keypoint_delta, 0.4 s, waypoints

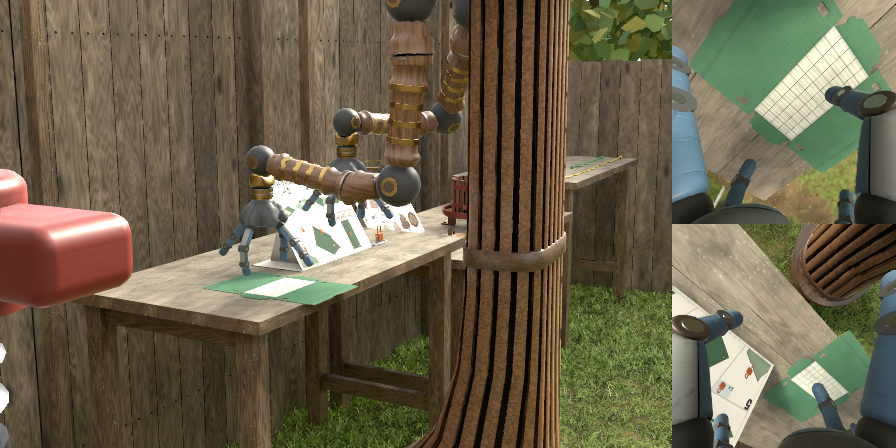R 26 446 2647, -1 100 -1, -52 -2 -85, 148, tips 0 -87 179, 146 0 158, 0 80 179, -146 0 158. L -202 531 2406, 1 100 2, 53 -2 85, 148, tips 0 87 179, 146 0 158, 0 -80 179, -146 0 158. Base. Camera 615, 0 17 98, 100 1 0

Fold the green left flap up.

R483525462482500474513498524t500513500i500500500m500482500r500500500 L488510488484500474517500526t500487500m500519500r500500500 B500500500
